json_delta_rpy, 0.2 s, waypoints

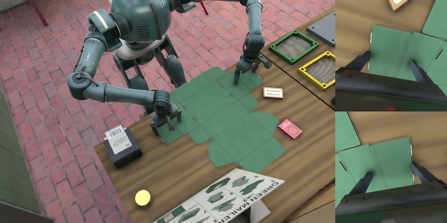R 488 -206 14, -1 3 -100, -3 -100 -3, 110. L 495 252 14, -1 -3 -100, -1 -100 3, 110. Base. Camera 970 -435 957, -49 24 -84, 57 82 -9

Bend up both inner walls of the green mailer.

{"right": {"position": {"x": 0.0, "y": 5.7, "z": 12.6}, "rotation": {"roll": 2.7, "pitch": 0.1, "yaw": 0.5}}, "left": {"position": {"x": -0.6, "y": -5.7, "z": 12.7}, "rotation": {"roll": -2.8, "pitch": 0.0, "yaw": -0.3}}, "base": {"forward": 0.1, "left": 0.1, "turn_left": 0.0}}
